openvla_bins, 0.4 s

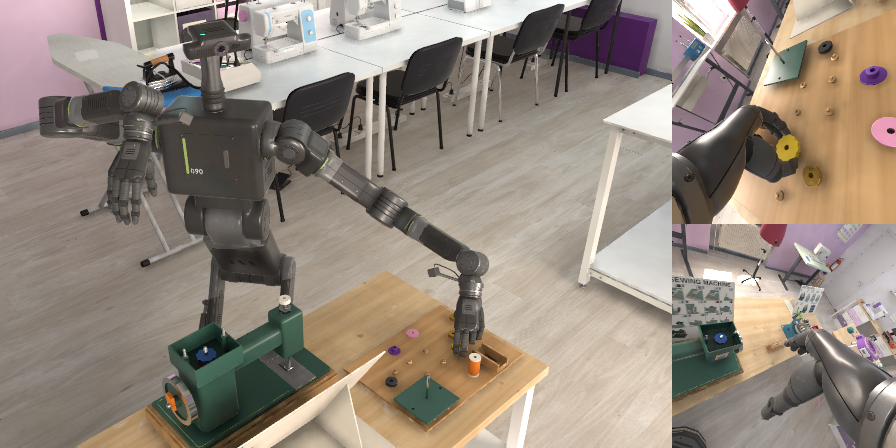R -413 -41 1495, 1 85 52, -17 52 -84, 96, tips 15 -12 123, 21 106 124, 4 106 125, -13 107 122, -28 104 102. L 331 324 1863, 1 85 52, 17 -52 84, 37, tips 15 -20 124, 23 -72 125, 7 -72 125, -10 -40 60, -21 -40 54. Base. Camera 1280, -1 -85 -52

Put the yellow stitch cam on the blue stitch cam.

128 128 128 128 128 128 255 128 128 128 128 128 128 128 128 128 128 128 128 128 128 128 114 118 113 128 128 128 59 128 128 128 128 128 128 128 128 128 129 127 126 128 127 126 128 128 128
